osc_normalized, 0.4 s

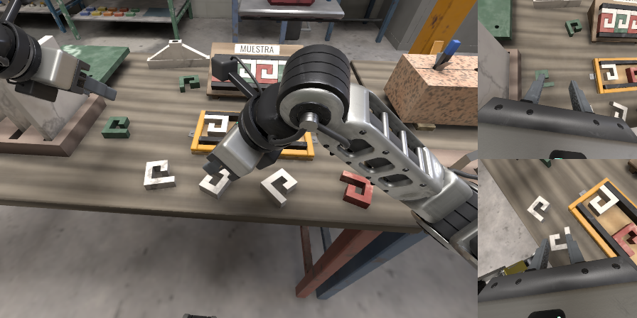R 362 58 86, 25 52 -82, 90 -43 1, 33. L 471 297 134, 60 -16 -79, -26 -97 0, 48. Base. Camera 117 6 379, 64 5 -76, 7 -100 0

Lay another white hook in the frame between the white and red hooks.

[-0.056, 0.022, -0.150, 0.000, 0.003, -0.032, 0.41, 0.000, 0.000, 0.000, 0.000, 0.000, 0.000, 0.13, 0.000, 0.000, 0.000]
